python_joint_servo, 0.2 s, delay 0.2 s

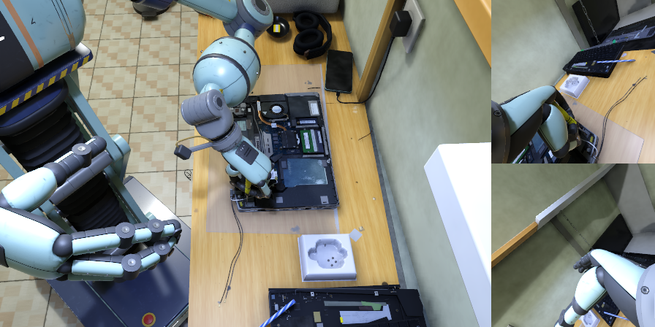R joints 63 36 -30 127 -118 72 -74, 505 -37 492, 7 94 -32, 99 -10 -8, 96, tips 15 -12 123, 21 106 124, 4 106 125, -13 107 122. L joints 31 51 -55 133 18 -93 77, 440 213 76, 0 0 -100, -97 -25 0, 1, tips 18 -34 106, 19 -55 108, 7 -45 63, -10 -43 56. Torso joints 488. Camera 707 -103 814, -36 41 -84, 74 67 1
right.servo_j([1.099, 0.631, -0.519, 2.208, -2.061, 1.252, -1.291])
right.gripper.move(0.096)
right.move_thumb(0.015, -0.012, 0.123)
right.move_index(0.021, 0.106, 0.124)
right.move_middle(0.004, 0.106, 0.125)
right.move_ring(-0.013, 0.107, 0.122)
left.servo_j([0.540, 0.896, -0.959, 2.323, 0.310, -1.620, 1.349])
left.gripper.move(0.001)
left.move_thumb(0.018, -0.034, 0.106)
left.move_index(0.019, -0.055, 0.108)
left.move_middle(0.007, -0.045, 0.063)
left.move_ring(-0.010, -0.043, 0.056)
torso.move(0.488)

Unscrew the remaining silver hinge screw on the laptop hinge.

right.servo_j([1.102, 0.628, -0.521, 2.210, -2.064, 1.255, -1.287])
left.servo_j([0.463, 0.794, -0.946, 2.339, 0.106, -1.854, 1.648])
left.gripper.move(0.000)
left.move_thumb(0.019, -0.040, 0.104)
left.move_index(0.020, -0.050, 0.105)
